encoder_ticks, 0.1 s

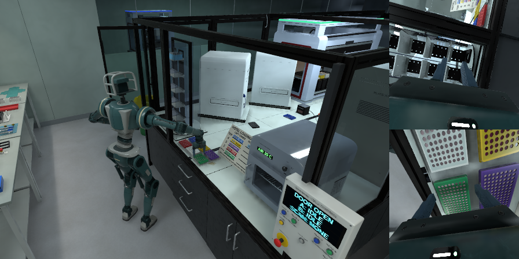R joints 72 94 -105 94 -91 57 -60, 296 -561 57, 0 0 -100, 86 -50 0, 94. L joints 5 58 -51 120 16 17 112, 360 81 162, 50 -87 1, 1 -1 -100, 34. Torso joints 455. Base. Camera -1261 -1384 1254, 77 43 -48, 49 -87 0
2873,3123,853,3117,1016,2702,1362,94,2105,2710,1465,3409,2227,2245,3318,34,455,0,0,2048

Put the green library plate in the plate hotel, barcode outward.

2862,3126,842,3109,1024,2681,1356,94,2106,2710,1465,3409,2227,2245,3318,34,455,0,0,2048
